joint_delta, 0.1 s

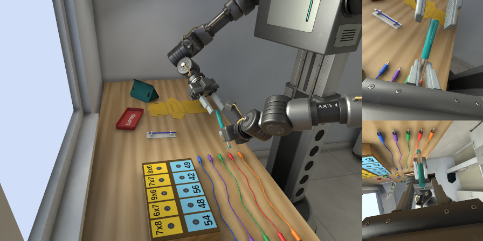R joints 42 25 -60 96 -53 3 41, 443 36 925, -10 88 -47, -100 -9 3, 40. L joints 49 40 -80 95 -42 13 -137, 435 93 853, -10 -80 -59, -99 3 13, 13. Torso joints 818. Base. Camera 935 707 1323, -41 -78 -48, -89 45 3

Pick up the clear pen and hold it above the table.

R493487492480509497483500 L500500500500500500500487 B500500500
